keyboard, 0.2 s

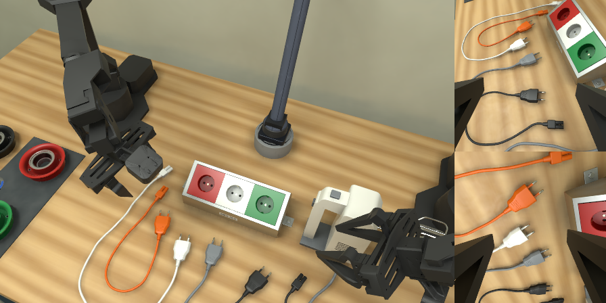R -174 624 424, 23 97 0, 60 -14 79, 52. L 161 549 261, -69 62 37, 62 23 75, 66. Camera 788, 0 78 63, 100 1 0

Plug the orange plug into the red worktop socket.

R> d6 f13 s10 q20 j1
